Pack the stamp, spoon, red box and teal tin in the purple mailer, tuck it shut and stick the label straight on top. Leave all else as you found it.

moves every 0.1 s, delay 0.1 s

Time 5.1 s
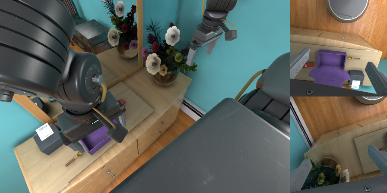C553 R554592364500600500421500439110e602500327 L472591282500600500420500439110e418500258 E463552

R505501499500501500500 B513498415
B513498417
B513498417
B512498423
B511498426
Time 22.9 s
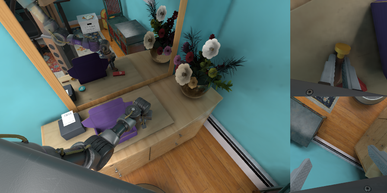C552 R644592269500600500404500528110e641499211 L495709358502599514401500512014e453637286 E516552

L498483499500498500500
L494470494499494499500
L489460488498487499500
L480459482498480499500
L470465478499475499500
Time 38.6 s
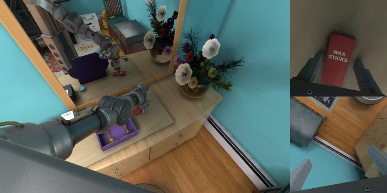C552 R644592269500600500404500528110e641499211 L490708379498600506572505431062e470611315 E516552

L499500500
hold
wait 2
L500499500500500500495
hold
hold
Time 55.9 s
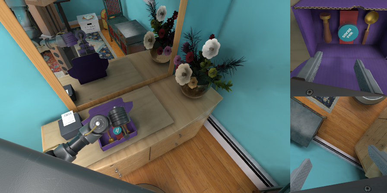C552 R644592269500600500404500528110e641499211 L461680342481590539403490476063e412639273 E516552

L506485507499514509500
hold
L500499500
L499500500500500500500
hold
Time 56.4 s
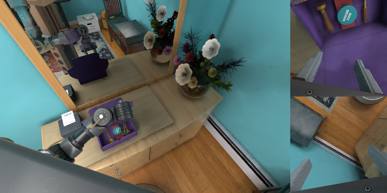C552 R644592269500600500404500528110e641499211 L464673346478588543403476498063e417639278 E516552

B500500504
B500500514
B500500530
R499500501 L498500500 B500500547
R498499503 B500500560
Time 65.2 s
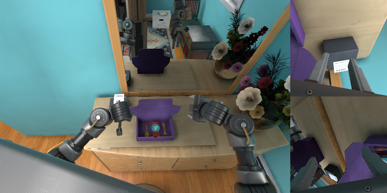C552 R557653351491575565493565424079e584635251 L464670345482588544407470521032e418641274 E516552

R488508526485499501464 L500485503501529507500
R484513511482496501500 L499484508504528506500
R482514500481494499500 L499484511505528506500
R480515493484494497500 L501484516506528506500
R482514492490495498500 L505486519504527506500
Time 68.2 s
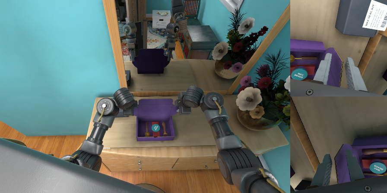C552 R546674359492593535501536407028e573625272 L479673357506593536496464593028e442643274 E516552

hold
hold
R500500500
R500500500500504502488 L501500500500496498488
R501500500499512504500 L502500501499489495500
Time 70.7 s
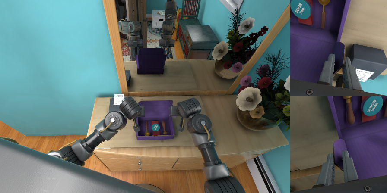C552 R542674350496591542400497497016e562637252 L485673348502591541400503499016e426641276 E516552

R500500500500500500496 L500500500500500500496
R498499499501500500500 L503499499501500500500
R494499497502501499500 L509499498502499501496
R491499496504501498496 L512500496504499502497
R491500496505501498497 L511502495506499502497
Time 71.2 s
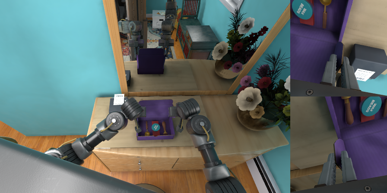C552 R540673349497590544400498497010e563638252 L487673348501590543400502498010e425641279 E516552

R493502494507500499497 L507504492508500502500
R495504491509500500500 L504505489510500501497
R497507488511500500497 L504506488510501500500
R499509488511500500500 L503507488509501499500
R500510487512500501500 L503508488508501499500
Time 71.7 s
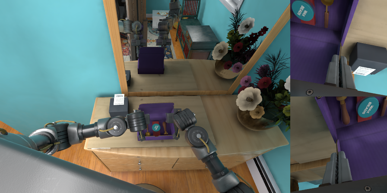C552 R538675345499582557400500498002e573639247 L490675344498582557400500498003e415630297 E516552

R500512487511500501500 L502509488508500500500
R500514488511500500500 L501511489508500500505
R500516488510499500505 L500512489508500500500
R500518488509499500500 L500514489509501500500
R500519489509500500500 L500515490511500500500
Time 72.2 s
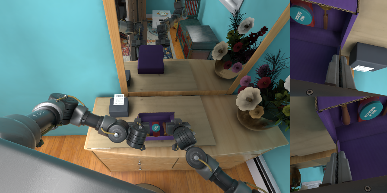C552 R538680340498567574400499498003e587639241 L489680339498572570400500498003e419613319 E516552

R500518491510500500505 L500516491512500500500
R500518493510500500500 L500517492513500500500
R500514495507500500500e497502494 L499513494510500500500
L500507497504500499500
hold
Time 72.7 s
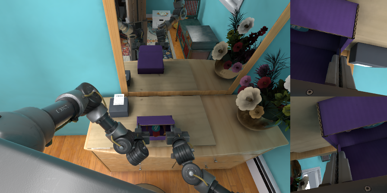C552 R537687336498553585400499498003e586641235 L489687336498555583400499497003e440608326 E516552

hold
R499500500500500500500
hold
hold
R500500501
R500500501500500500540
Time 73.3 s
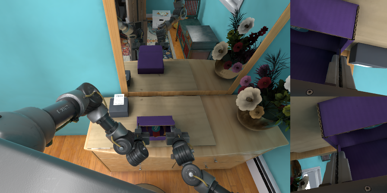C552 R538687336498554584400499498002e587640234 L489687335498555583400500498003e441608325 E516552

hold
hold
hold
hold
hold
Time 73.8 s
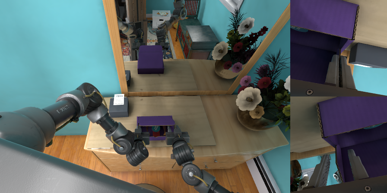C552 R538687336498554584400499498042e587640234 L489687335498555583400500498003e441608325 E516552

R500499499
R500495491499500499500
R500489482
R501484475499499499500
R502481473501498498500
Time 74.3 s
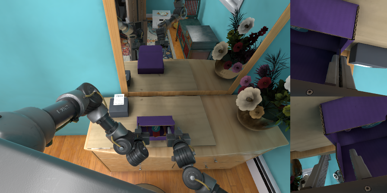C552 R538684331498554584400500498042e588641232 L489687335498555583400500498003e442608325 E516552

R505475474503493493500
R506469475506488488500e528492487
R507464477506483486500
R504464479505481486500
R500466482502480489500
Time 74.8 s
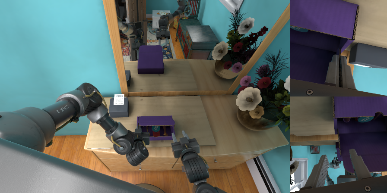C552 R540669319490550586403516480042e599638225 L489687335498555583400500498003e441608326 E516552

R494469485500481493500
R490474489497481497500
R486478491494482500500
R484483493492483501500e536464537
R482486495492484500500e529463544
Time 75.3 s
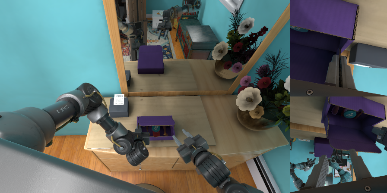C552 R536656312468554578416522450042e618627229 L489687335498555583400500498003e441608325 E516552

R480489499493483498500
R477492501493483496500
R474496505494483492500
R472499509495482487500
R472503513498482482500
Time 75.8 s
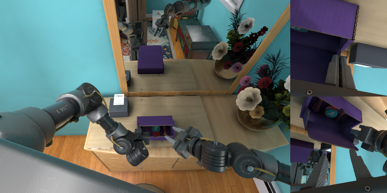C552 R525651312453565560436522427042e625610253 L489687335498555583400500498003e441608325 E516552

R473506516501482477500
R474510517502483475500
R476512518503484473500e438469563
R478517517504485473500e434474551
R480520516504485473500
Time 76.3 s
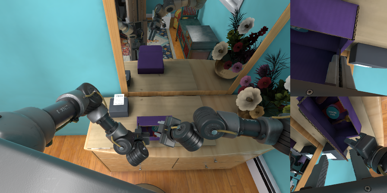C552 R512655319466580550473543414042e604596285 L489687335498555583400500498003e441608325 E516552

R484524510502488478500
R490525505501492484500 L500501500
R496518501501497492500
R499508500501499497500
hold
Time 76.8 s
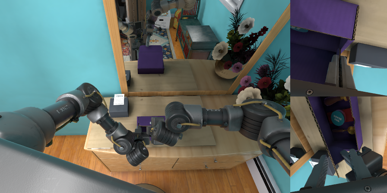C552 R507665323482585549499550413042e582592296 L489687335498556583400500498003e442608325 E516552

hold
L500501500499500500540
L500501500499500500540
L500501500500500500540
L500500500500500500540
L500499500500500500540
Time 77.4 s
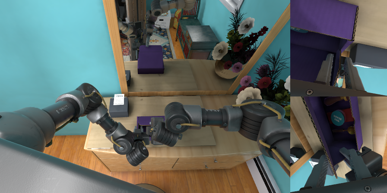C552 R507665323482585550500550414042e581593296 L489687335498556583400500498030e441608325 E516552

L500499500500500500540
L500500500500500500536
hold
hold
hold
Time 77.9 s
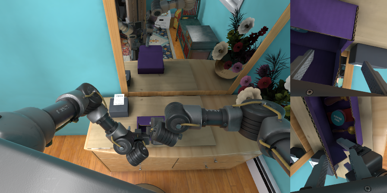C552 R507665323482585550500550414042e581593296 L489687335498556583400500498094e441608325 E516552

L500496495
L500490485
L500485478499501500500
L498484475498503502500e496500500
L494489481495507506500e484500501
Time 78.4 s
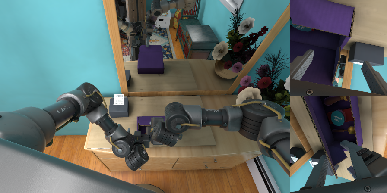C552 R507665323482585550500550414042e581593296 L489683329499557582400500499094e442608325 E516552

L488497491490513510500
L484504501487517513500
L483507506487520514500
L483509507487522513500
L484508508487523512500
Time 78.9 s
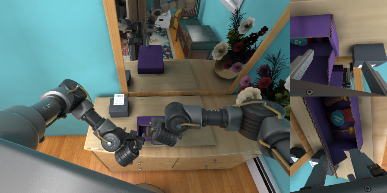C552 R507665323482585550500550414042e581593296 L483683327506571570405483526094e427605327 E516552

R500500499 L484508510488523511500
L485509511490524509500
L489508516491526508500e474479503
L496506522492526508500e485476508
L501504522491526508500e495477511
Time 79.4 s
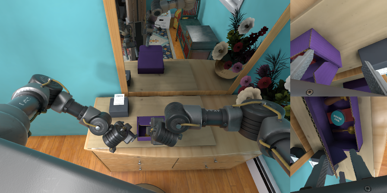C552 R507665323482585550500550414042e581593296 L476687333518584551429476566094e407598326 E516552

L506500518490525508500e507475516
L507499511488524508500e512477516
L506499506487524507500e515478515
L505500503487524506500
L506501501487524505500
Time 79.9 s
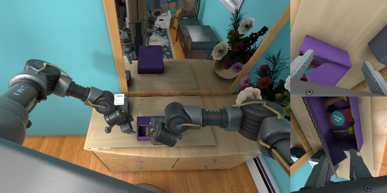C552 R507665323482585550500550414043e581593296 L478688340524594524466484593094e409586333 E516552

L510505500488522504500
L514510500490518503500
L514511500493512501500
L509507500496507500500
L502502500499502500500
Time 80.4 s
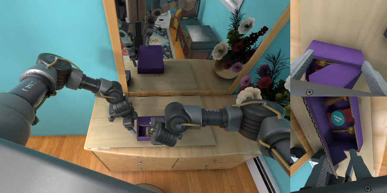C552 R506665323482585550500550414042e581593296 L483691340523597501497500600094e419583336 E516552

hold
hold
L504504499500499500500
L507508498
L506510498500499500500
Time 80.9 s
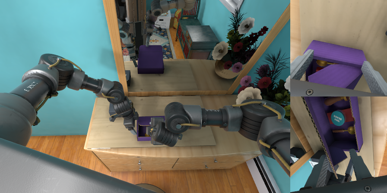C552 R507665323482585550500550414042e581593296 L485692340523597501497500600094e421584337 E516552

R500501498499500499500 L502510498
R501508492496500497500 L500510498
R501516484493500494500 L499513497
R502522480490500494500 L499514497
R502523481490500495500
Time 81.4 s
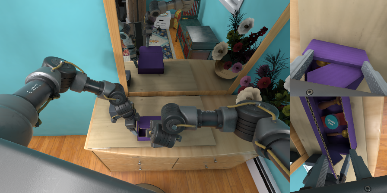C552 R507669319487589544502545411043e578594297 L486694341524597501497500600094e422586337 E516552

R502526482489500497500
R501527483489500498500
R501528486489500499500
R501528488489499500500
R501529492490499500500e498509494
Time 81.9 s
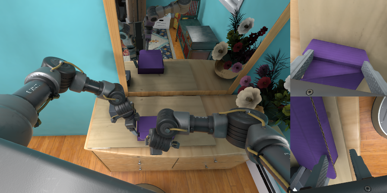C552 R507682311491596528504528404043e574600294 L486694341524597501497500600094e421587337 E516552

R501528496491500500500
R501525498493500500500
R501521499494500500500
R501513500496500500500
hold
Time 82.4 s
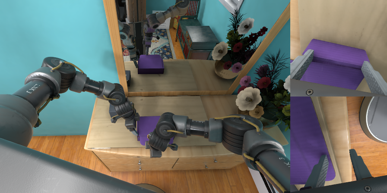C552 R508694308491598515505516401042e573605291 L486694341524597501497500600094e422587337 E516552

hold
hold
R500506503
R500511504
R500514506
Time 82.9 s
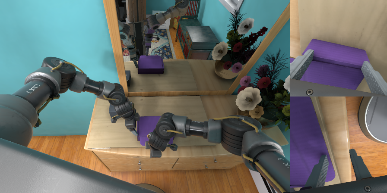C552 R508696308491598515505515401042e572606291 L486694341524597501497500600094e422587337 E516552

R500513508
R500512511
R500509513
R500504515
R500500516
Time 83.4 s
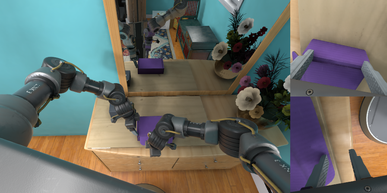C552 R508701311491599514505514401040e570607290 L486694341524597501497500600094e422587337 E516552

R500496516
R500493515
R500489513
R500486511
R500484508
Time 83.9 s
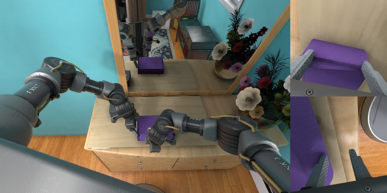C552 R507698315491599514505514401041e569605292 L486694341524597501496500600094e422587337 E516552

R500483507
R500483507
R500484508
R500489510
R500494512
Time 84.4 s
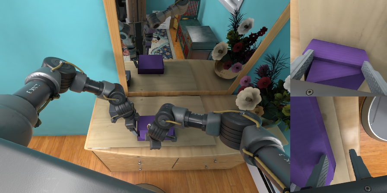C552 R507690316491599514505514401041e570602294 L486694341524597501496500600094e422587337 E516552

R500500513
R500505513
R500510510
R500514506e495503499
R500514503
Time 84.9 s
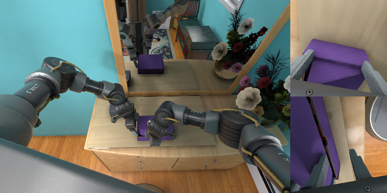C552 R507691319491599514505514401042e569601294 L486694341524597501496500600094e422587337 E516552

R500510502
R500505500
R500502497
R500500493
R500499491
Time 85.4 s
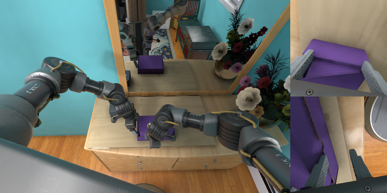C552 R507694318491599514504515401042e569602293 L486694341524597501496500600094e422587337 E516552

R501496491
R501495493
hold
R500499500
hold
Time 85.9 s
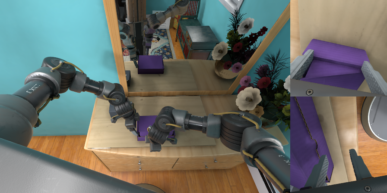C552 R508692314491598515505515401042e571603293 L486694341524597501496500600094e422587337 E516552

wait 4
R500502502
hold
hold
R500501502
hold
hold
R502488505500499500500
R503476509500497500500
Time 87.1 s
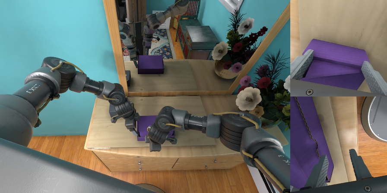C552 R507692314491598514505515401042e571603293 L486694341524597501496500600094e422587337 E516552

R503470517500497500500
R501476523499498500500
R499490528
R498506527500499500500
R499517517
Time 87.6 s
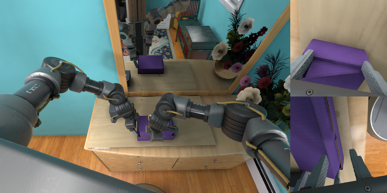C552 R508682324490599514508515401042e571595297 L486694341524597501496500600094e422587337 E516552

R500522504
R501524497
R501525496
R501523498e495509495
R501519499
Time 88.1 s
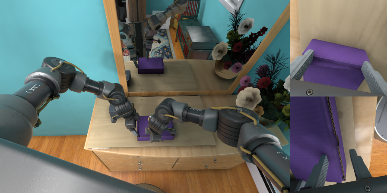C552 R508692325490598515509515402042e568600295 L486694341524597501496500600094e422587337 E516552

R501512500
R501506500
hold
hold
R503491504502496502500 L496500497500500502460e500496502
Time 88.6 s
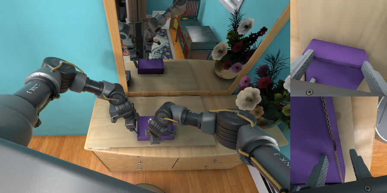C552 R508696324490598515509516402042e567601294 L486694341524597501496500600094e422587337 E516552

R506479507507491505500 L492486499499499501460e491486504
R510466511512485508500 L486470508499495496460e471479501
R512461509515482510500 L481460519499492489470e452476495
R514456509517481511500 L477464526497488484500e443481487
R514452510517482511500 L476472532496486480500e446489482
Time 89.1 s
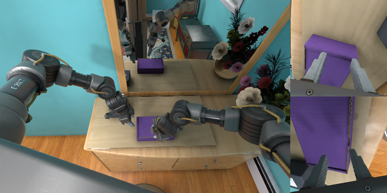C552 R511682327475593528526534410042e583595294 L479683344532595501489502599046e411579336 E516552

R515445513515484510500 L476475535494486478500
R515442512510487509500 L478474535493487478500
R514439510504491509500e536463496 L479469533492487479500
R512437507498495508500e528457500 L477465531492487479500
R509437504492499506500e516452505 L476462529491489479500
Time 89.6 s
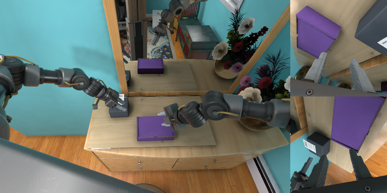C552 R519654332453581535537554425042e608581290 L468668361563577503470521593046e388575326 E516552

R507438502486502503500 L475460529491490479500
R506440501480505501500 L475459529490491478500
R505443500476507500500 L475459527489491478500
R504449499476509498500 L474459527489493479500
R502458498479509497500 L473459526489494479500
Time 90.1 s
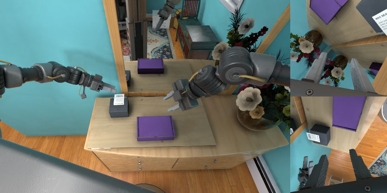C552 R523624333451586515530532410042e611557294 L456648375586550504468548581046e378574319 E516552

R501476498486506497500 L473459525489495479500
R500491499 L473460525488495479500
L473460526488496479500
L473462525489497479500
L476467521490498481500
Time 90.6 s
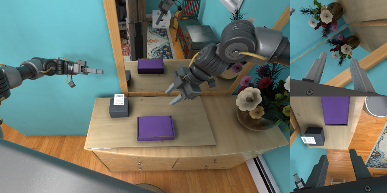C552 R523615332455589504524516404042e606547297 L441627388598518505483572567046e378579317 E516552

L479472518492499484500
L488484510495500490500
L496493504
hold
L502500500
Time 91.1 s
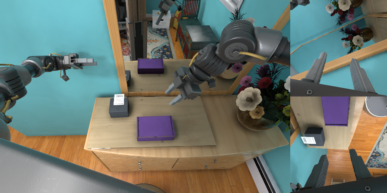C552 R523615332455589504524516404042e606547297 L434618394600500506496580560046e385583321 E516552

hold
hold
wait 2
R501500499
hold
hold
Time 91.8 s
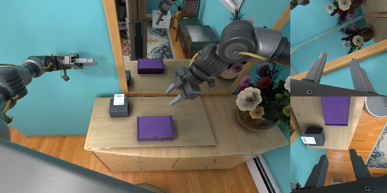C552 R523615332455589504524516404042e606547297 L434618394600500506497580560046e386584322 E516552

hold
hold
R500502500 L500502500e498504498
R500506499e500504500 L500506500e498508498
R500511499e500509500 L500512499e499513499
R500516500e500515500 L500516500e500517500
